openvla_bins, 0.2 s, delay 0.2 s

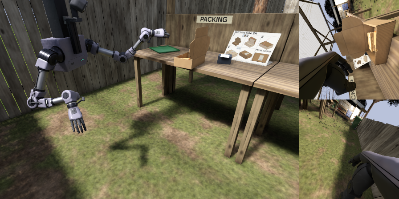R -461 180 1122, 10 88 46, 49 36 -79, 96, tips 15 -12 123, 26 105 124, 5 106 125, -16 106 122, -40 102 103. L 164 -612 1607, 69 -5 73, -73 -10 68, 25, tips 15 -26 125, 22 -66 126, 5 -66 126, -11 -40 66, -27 -38 59. Base. Camera 1332, -3 -88 -48

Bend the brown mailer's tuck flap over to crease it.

128 128 128 128 128 128 255 128 128 128 128 128 128 128 128 128 128 128 128 128 128 128 114 118 104 136 128 122 67 128 128 128 128 128 128 128 128 128 128 128 128 128 128 128 128 128 128
